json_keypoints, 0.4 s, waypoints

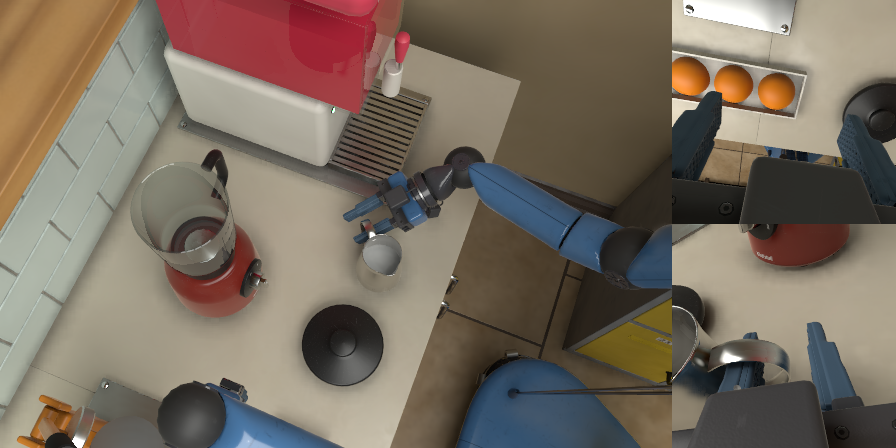R 636 -205 65, 65 66 -36, 71 -70 0, 37. L 682 215 253, 0 0 -100, 0 -100 0, 94. Camera 510 218 1288, 13 -32 -94, -93 -37 0
{"right": {"points": [557.7, -284.6, 108.9, 616.0, -185.1, 65.4, 656.5, -224.9, 65.6]}, "left": {"points": [682.3, 215.3, 372.6, 682.3, 158.2, 252.6, 682.1, 272.2, 252.5]}}

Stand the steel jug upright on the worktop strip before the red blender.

{"right": {"points": [557.6, -284.6, 109.0, 629.2, -198.1, 65.5, 643.4, -212.1, 65.5]}, "left": {"points": [682.5, 215.3, 372.5, 682.5, 158.2, 252.6, 682.4, 272.2, 252.5]}}
